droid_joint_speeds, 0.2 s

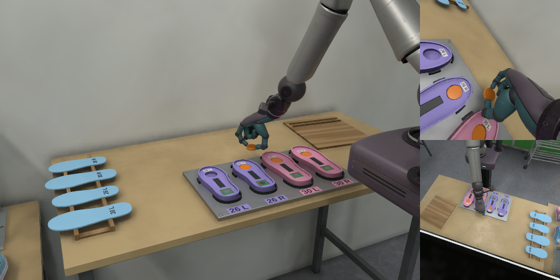R joints -17 43 4 113 -13 -13 4, 511 202 52, 0 0 -100, 88 48 0, 17, tips 17 24 107, 17 68 109, 7 44 64, -10 42 58, -22 41 52. Torso joints 750. Base. Camera -457 739 555, 85 -35 -40, -38 -92 -1

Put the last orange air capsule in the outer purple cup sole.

[-1.00, 0.05, -0.45, -0.11, 0.66, 0.05, 0.03, 0.98, 0.000, 0.000, 0.000, 0.000, 0.000, 0.000, 0.000, 0.000, 0.000, 0.000, 0.000, 0.000, 0.000, 0.000, 0.000, 0.000, 0.000, 0.000, 0.00]
